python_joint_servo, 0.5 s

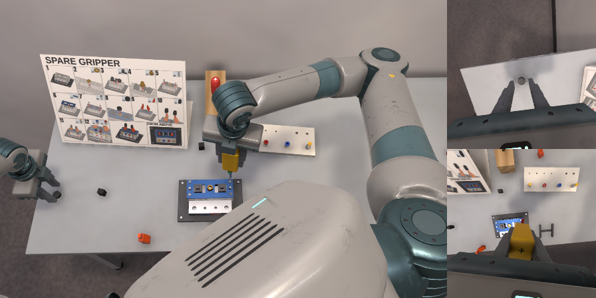R joints 68 32 -81 131 73 -100 127, 423 -108 230, 0 -1 -100, -52 -86 1, 42. L joints 78 52 -119 89 81 -52 -65, 569 408 36, 0 0 -100, 96 -29 0, 39. Torso joints 928. Base. Camera 72 36 1053, 42 -15 -90, -31 -95 1
right.servo_j([1.179, 0.566, -1.417, 2.294, 1.275, -1.748, 2.221])
right.gripper.move(0.042)
left.servo_j([1.364, 0.902, -2.075, 1.550, 1.422, -0.905, -1.135])
left.gripper.move(0.039)
torso.move(0.928)
base.move(0.000, 0.000, 0.000)

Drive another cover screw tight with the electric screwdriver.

right.servo_j([1.141, 0.537, -1.435, 2.378, 1.245, -1.766, 2.337])
right.gripper.move(0.032)
left.servo_j([1.364, 0.901, -2.075, 1.548, 1.423, -0.905, -1.136])
